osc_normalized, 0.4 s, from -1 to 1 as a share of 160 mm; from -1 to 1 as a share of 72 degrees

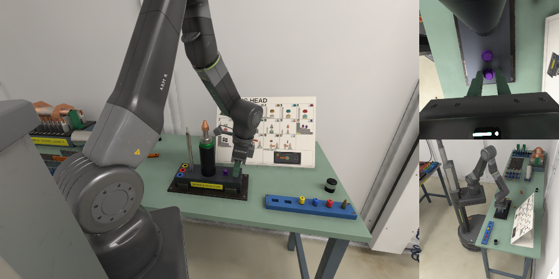R 290 -345 72, 7 14 -99, 90 -43 0, 24. Base. Camera -247 -154 504, 87 -16 -46, -22 -97 -6

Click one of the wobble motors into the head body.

[-0.008, -0.017, 0.103, 0.000, 0.000, 0.000, 0.55, 0.000, 0.000, 0.000]
